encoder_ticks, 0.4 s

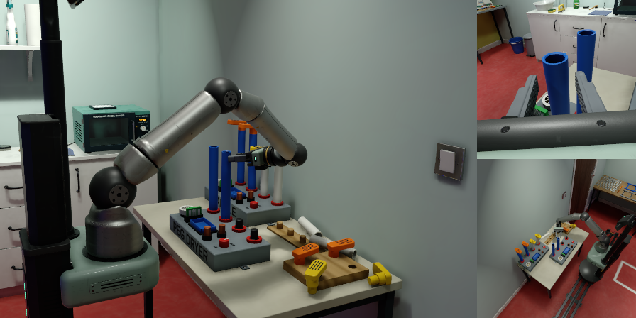R joints -1 48 8 82 61 99 47, 522 256 295, -54 83 -17, 84 55 0, 45. Torso joints 517. Base. Camera -239 -1198 662, 46 86 -22, 89 -47 2
2032,2593,2143,2985,2742,3178,2581,45,517,0,0,2048

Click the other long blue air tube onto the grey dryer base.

2010,2533,2096,2950,2657,3148,2627,45,517,0,0,2048
